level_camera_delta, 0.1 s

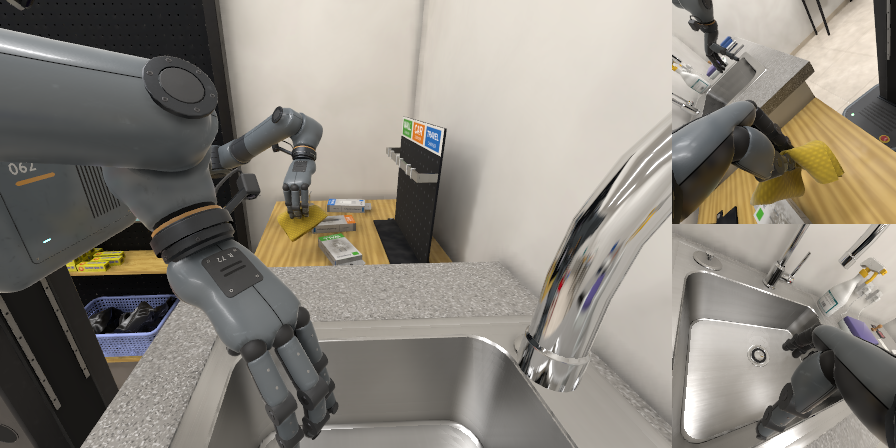R -62 247 208, 0 100 0, 79 0 -61, 96, tips 17 -13 122, 29 106 123, 6 107 125, -18 107 121. L -108 288 737, -1 100 -1, 10 1 99, 1, tips 16 -35 124, 24 -52 125, 6 -52 125, -13 -48 121. Base. Camera 440, 0 40 92, 100 0 0

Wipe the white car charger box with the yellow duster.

R500500500 L514499552500480500499t505465484i498521490m500510494r500500500 B500500500
